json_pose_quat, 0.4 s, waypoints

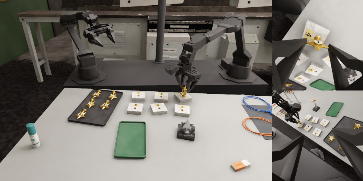R 248 -312 255, 62 56 -55, 63 -77 -8, 66. L 366 58 66, 1 0 -100, 90 43 1, 50. Camera 1206 -180 526, -87 0 -49, 1 100 0
{"right": {"position": [0.248, -0.312, 0.255], "rotation": [0.191, -0.837, -0.276, -0.432], "gripper": 0.066}, "left": {"position": [0.366, 0.058, 0.066], "rotation": [0.003, 0.534, 0.845, 0.002], "gripper": 0.050}}

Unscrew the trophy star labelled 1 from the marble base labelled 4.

{"right": {"rotation": [0.191, -0.837, -0.276, -0.433]}, "left": {"position": [0.366, 0.059, 0.066], "rotation": [0.003, 0.403, 0.915, 0.003], "gripper": 0.040}}
